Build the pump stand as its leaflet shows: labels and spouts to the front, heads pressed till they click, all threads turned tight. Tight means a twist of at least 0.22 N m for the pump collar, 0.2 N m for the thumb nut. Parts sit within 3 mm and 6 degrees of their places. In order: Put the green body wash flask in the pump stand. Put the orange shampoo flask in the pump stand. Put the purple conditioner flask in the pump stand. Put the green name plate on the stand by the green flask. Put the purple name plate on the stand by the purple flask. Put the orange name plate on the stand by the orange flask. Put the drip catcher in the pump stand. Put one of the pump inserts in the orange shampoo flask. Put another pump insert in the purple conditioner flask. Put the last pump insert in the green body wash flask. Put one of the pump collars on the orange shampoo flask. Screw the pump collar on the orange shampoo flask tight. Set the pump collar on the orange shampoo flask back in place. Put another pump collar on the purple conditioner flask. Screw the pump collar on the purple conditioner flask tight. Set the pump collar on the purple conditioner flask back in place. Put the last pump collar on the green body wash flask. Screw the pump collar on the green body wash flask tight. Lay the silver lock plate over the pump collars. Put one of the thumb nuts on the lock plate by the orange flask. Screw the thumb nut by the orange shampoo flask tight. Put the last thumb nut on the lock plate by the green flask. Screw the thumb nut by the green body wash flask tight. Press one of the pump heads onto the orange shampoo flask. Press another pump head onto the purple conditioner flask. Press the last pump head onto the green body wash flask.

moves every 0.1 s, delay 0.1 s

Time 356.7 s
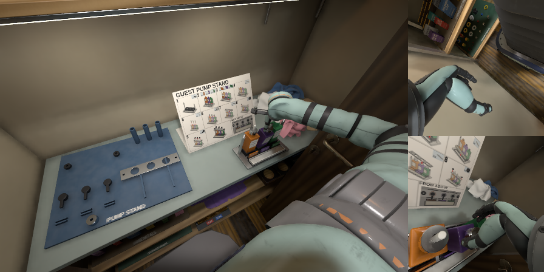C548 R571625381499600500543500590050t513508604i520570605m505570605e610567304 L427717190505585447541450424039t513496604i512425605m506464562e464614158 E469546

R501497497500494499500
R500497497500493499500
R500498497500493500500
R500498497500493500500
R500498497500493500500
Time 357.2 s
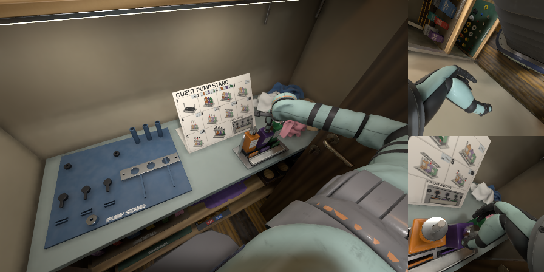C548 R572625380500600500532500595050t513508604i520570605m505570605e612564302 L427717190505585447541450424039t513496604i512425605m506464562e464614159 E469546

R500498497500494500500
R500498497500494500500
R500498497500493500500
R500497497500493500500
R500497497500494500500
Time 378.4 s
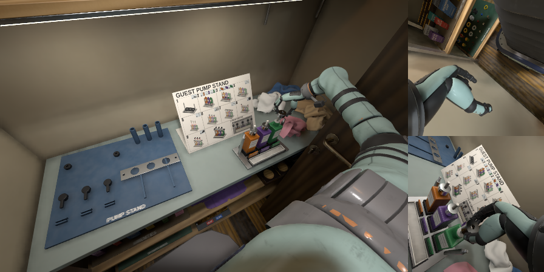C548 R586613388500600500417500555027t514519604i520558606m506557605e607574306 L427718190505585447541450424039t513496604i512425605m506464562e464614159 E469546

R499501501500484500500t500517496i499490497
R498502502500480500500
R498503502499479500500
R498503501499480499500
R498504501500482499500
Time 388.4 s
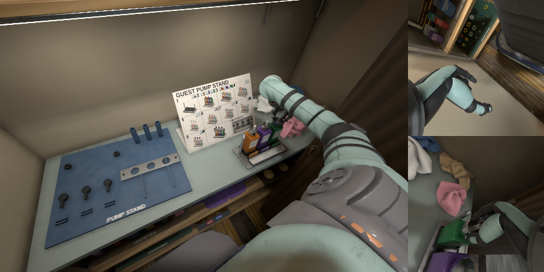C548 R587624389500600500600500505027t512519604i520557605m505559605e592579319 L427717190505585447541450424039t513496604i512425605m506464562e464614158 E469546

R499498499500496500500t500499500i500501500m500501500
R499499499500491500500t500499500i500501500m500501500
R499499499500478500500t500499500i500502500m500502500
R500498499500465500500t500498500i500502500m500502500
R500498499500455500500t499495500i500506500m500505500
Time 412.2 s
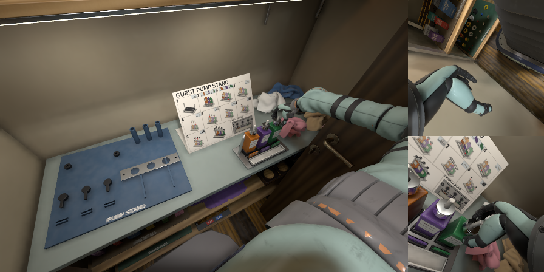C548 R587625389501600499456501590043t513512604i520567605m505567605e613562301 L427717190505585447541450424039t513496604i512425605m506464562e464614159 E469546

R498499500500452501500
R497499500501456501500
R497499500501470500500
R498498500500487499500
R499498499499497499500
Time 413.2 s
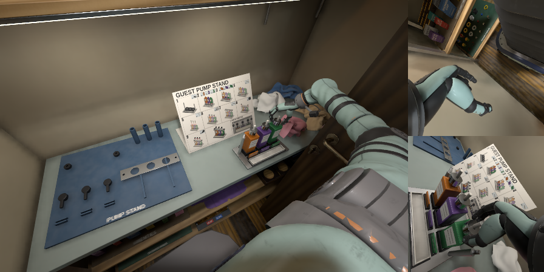C548 R586625389500600500411500547036t513515604i520563605m505564605e605573309 L427717190505585447541450424039t513496604i512425605m506464562e464614158 E469546

R499499500500501500500t500504500i500495500m501496500
R499498499500502500500t500504500i500495500m501496500
Rt500504500i500495500m500496500
R500499499500504499500t500499500i500499500m499500500
R499499500500507499500t500506498i499497499m500498499
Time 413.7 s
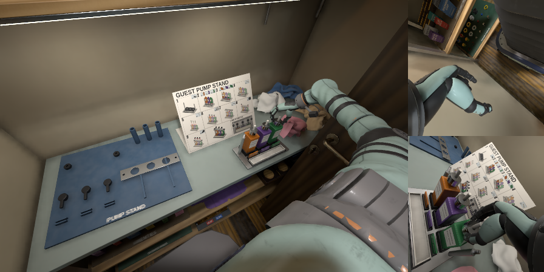C548 R586625389500600500414500550030t513517605i520559606m505560605e606572308 L427717190505585447541450424039t513496604i512425605m506464562e464614158 E469546

R499499500500515500500t501513497i499495498m500495498
R500499500500525500500t501517496i499493498m500493498
R500498499500531500500
R499498499500533500500i499492499m500492498
R498498499500524500500t503515497
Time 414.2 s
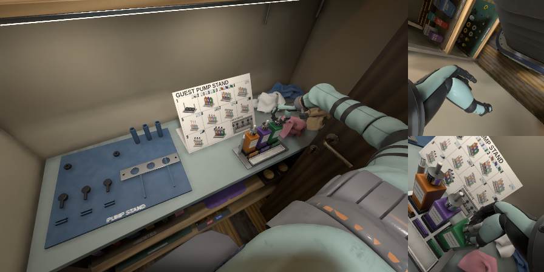C548 R587625389500600499446501584027t512520604i520558605m505560605e612565301 L427717190505585447541450424039t513496604i512425605m506464562e464614159 E469546

R498498499501511500500
R499499500t503515496
hold
hold
Ri499493498m499493498
R499498500500499500500t501507499i499497499m500497499
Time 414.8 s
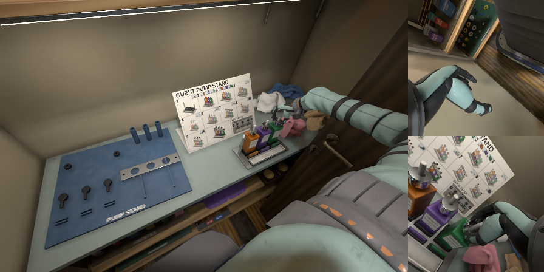C548 R587625389500600500454500589026t512520604i520558605m506560605e613562300 L427717190505585447541450424039t513496604i512425605m506464562e464614158 E469546

R499498500500498500500t500499500i500501500m501500500
R499499500500496500500m500501500
R499499499500492500500t500499500i500501500m500502500
R499498499500483500500t500498500i500502500m500502500
R499498500500475500500t500497500i500503500m500503500
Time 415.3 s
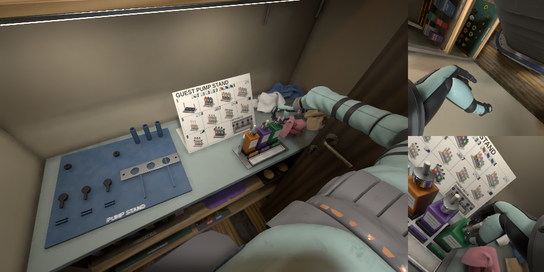C548 R587625389500600500445500583031t512518604i520560606m506562605e612566301 L427717190505585447541450424039t513496604i512425605m506464562e464614159 E469546

R499499500500471500500t500493500i500508500m500506500
R499499500500472500500t500495500i500506500m500504500
R498498500500483500500
R498498500
hold
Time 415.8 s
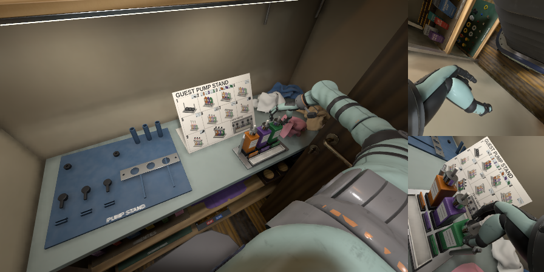C548 R586625388499600500416499554043t512512604i520567606m506567605e606572306 L427717190505585447541450424039t513496604i512425605m506464562e464614158 E469546

R500498499500500499500t501500500
Rt501504500i500497500m500497500
R499499500t500506500i500495500m500495500
R499499500500501500500t500505500i500495500m500495500
R499499500500502500500t500504500i500494500m500495500
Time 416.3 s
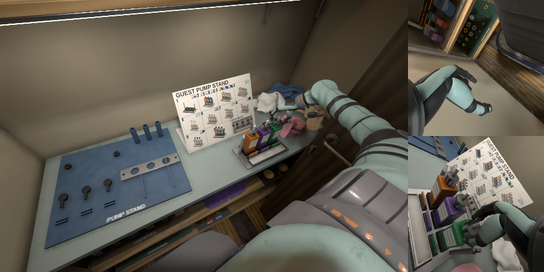C548 R586625389500600500416500554035t513516604i520564606m506563605e606572307 L427717190505585447541450424039t513496604i512425605m506464562e464614159 E469546

R499498500500502500500t500504500i500494500m500495500
Rt500504500i500494500m500495500
R499499499500501500500t500500499i500498500m500499500
R499499499500502500500t501510498i499495499m499496499
R499499500500502500500t502521494i498491497m499491496
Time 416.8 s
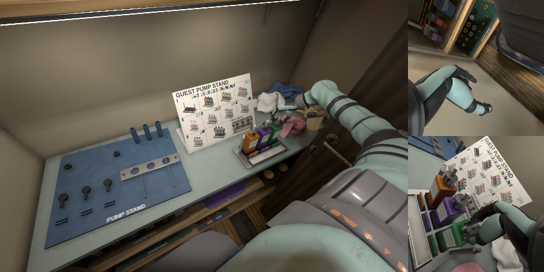C548 R586625389500600500417500556029t513517604i521558606m506560606e607572306 L427717190505585447541450424039t513496604i512425605m506464562e464614158 E469546

R499498500500505500500t503528491i498487496m499487495
R499498500500510500500t503526491
R500498500500524499500t503526491i498486496m500487495
R500498499499537499500e516471487
R499498499500540500500
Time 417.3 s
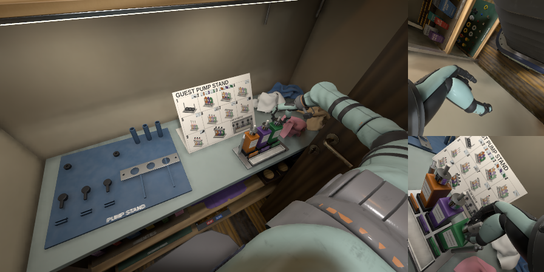C548 R587625389501600499436501577026t512520604i520558605m505559605e612565301 L427717190505585447541450424039t513496604i512425605m506464562e464614158 E469546

R498499499501539500500e504452502
R498499499500539500500
R498499499500540500500
R499499500500536500500
R500498500501521500500
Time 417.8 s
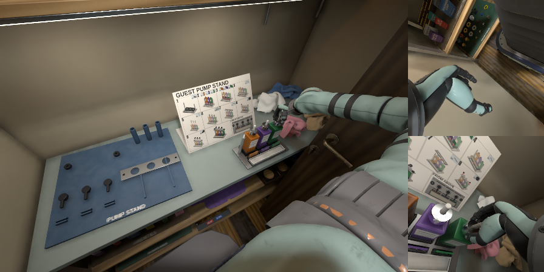C548 R587625389500600499505501600026t512520604i520558605m505559605e612551304 L427717190505585447541450424039t513496604i512425605m506464562e464614159 E469546

hold
hold
hold
R499498500500510500500
R499498500500519500500
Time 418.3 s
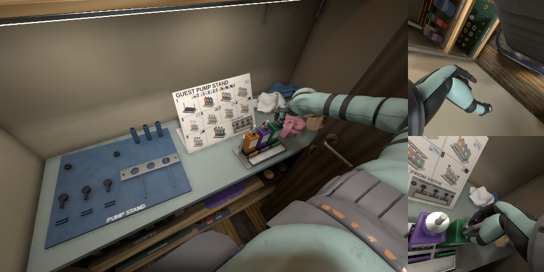C548 R587625389500600500518500598026t511520604i520557605m505559605e611552304 L427717190505585447541450424039t513496604i512425605m506464562e464614159 E469546

R499499500500522499500
R499498499500521499500t507526491
R499498499500513500500
Rt510526491m499486495
hold
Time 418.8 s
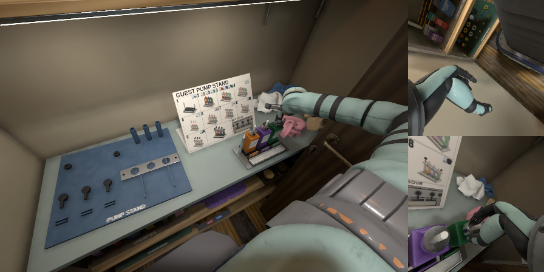C548 R587625389500600500547500588025t507520604i520557605m506560605e610556306 L427717190505585447541450424039t513496604i512425605m506464562e464614158 E469546

Rt512526491
R499498499499503500500
R499499499499513500500
R499499499500522500500
R499498499500516499500t513526491
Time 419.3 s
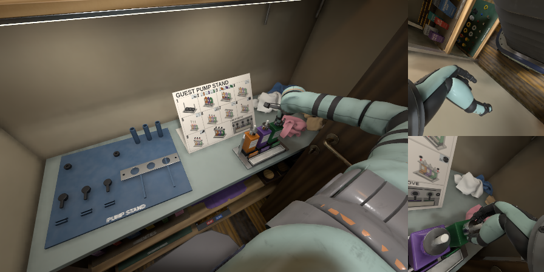C548 R586625389499600500558501582025t508520604i521557605m506560605e608559308 L427717190505585447541450424039t513496604i512425605m506464562e464614159 E469546

R499498500500506499500
Rt515526491
hold
Rt513520494i498490497m499488496
R500498499500502500500t504507499i499497499m500496499
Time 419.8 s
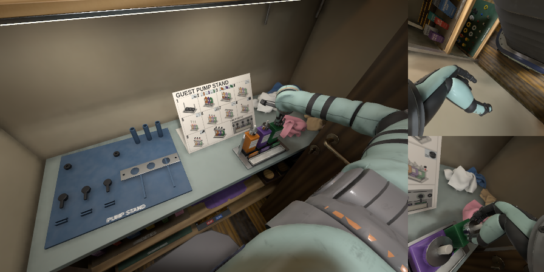C548 R586625389500600500564500576025t507520604i521556605m506560605e608560309 L427717190505585447541450424039t513496604i512425605m506464562e464614158 E469546

Rt500499500i500501500m500501500
Rt500499500i499502500m500501500
Rt501499500i499502500m500502500
R499499499500501500500t501498500i500502500m500502500
R499497499t502494500i500506500m500505500
